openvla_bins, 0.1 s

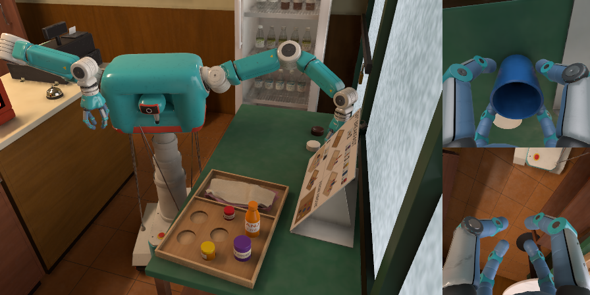R -460 -89 1281, 2 83 55, 83 29 -47, 32, tips 0 -22 123, 23 0 123, 0 23 123, -23 0 123. L 480 -12 1421, 3 83 56, 37 51 -78, 66, tips 0 39 123, 40 0 123, 0 -40 124, -40 0 123. Base. Camera 841, -3 -83 -55

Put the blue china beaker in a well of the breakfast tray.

128 128 128 128 128 128 65 128 128 128 128 128 128 128 128 128 128 128 128 128 128 128 128 128 128 115 128 127 128 127 128 128 128 129 128 129 128 128 128 128 128
